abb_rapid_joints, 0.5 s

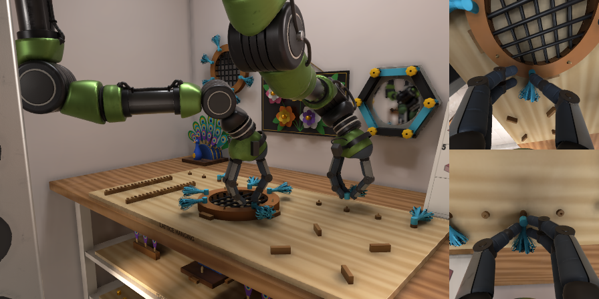R joints -13 29 50 -38 -86 -77, 616 -167 798, 0 3 -100, -7 100 3, 6, tips 0 -12 145, 12 12 147, -12 10 147. L joints -39 -5 97 -12 -53 -162, 414 -22 805, -1 1 -100, 91 -41 -1, 19, tips 0 17 144, 12 -19 147, -12 -19 147. Torso joints 695. Base. Camera -182 -543 1048, 70 70 -17, 70 -71 -2
T_ROB_R: MoveAbsJ [-12.5,28.8,50.2,-37.9,-86.3,-76.5], vmax, fine, tool0;
T_ROB_R: g_MoveTo 6.0;
T_ROB_R: Set_thumb [0.0,-12.1,144.9];
T_ROB_R: Set_index [11.5,12.2,146.6];
T_ROB_R: Set_middle [-11.5,9.8,146.6];
T_ROB_L: MoveAbsJ [-38.6,-5.5,96.7,-11.7,-53.2,-161.7], vmax, fine, tool0;
T_ROB_L: g_MoveTo 19.0;
T_ROB_L: Set_thumb [0.0,17.2,144.4];
T_ROB_L: Set_index [11.5,-18.9,146.8];
T_ROB_L: Set_middle [-11.5,-18.8,146.6];
Set_torso [694.7];
Set_base [0.0,0.0,0.0];

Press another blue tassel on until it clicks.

T_ROB_R: MoveAbsJ [-12.5,29.1,49.7,-37.9,-86.2,-76.5], vmax, fine, tool0;
T_ROB_R: g_MoveTo 0.0;
T_ROB_R: Set_thumb [0.0,-3.5,141.2];
T_ROB_R: Set_index [11.5,4.0,143.3];
T_ROB_R: Set_middle [-11.5,2.5,143.7];
T_ROB_L: MoveAbsJ [-38.4,-5.1,93.6,-11.6,-51.8,-161.5], vmax, fine, tool0;
T_ROB_L: g_MoveTo 25.8;
T_ROB_L: Set_thumb [0.0,24.0,148.0];
T_ROB_L: Set_index [11.5,-19.1,146.8];
T_ROB_L: Set_middle [-11.5,-18.7,146.5];
Set_torso [693.3];
